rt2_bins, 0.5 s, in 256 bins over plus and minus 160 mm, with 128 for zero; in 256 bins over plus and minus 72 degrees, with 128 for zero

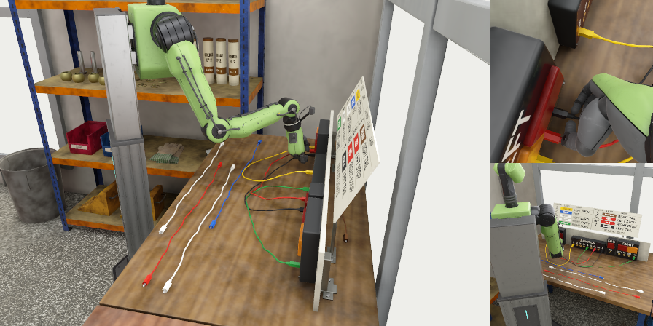R 554 -229 41, 64 31 -70, -44 -61 -66, 5, tips 18 33 106, 18 62 108, 6 43 74, -10 40 66. Base. Camera -190 -1471 697, 32 84 -44, 93 -36 0

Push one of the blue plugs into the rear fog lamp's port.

0 128 161 160 142 127 109 237 128 128 128 128 128 128 128 128 128 128 128 128 128 128 128
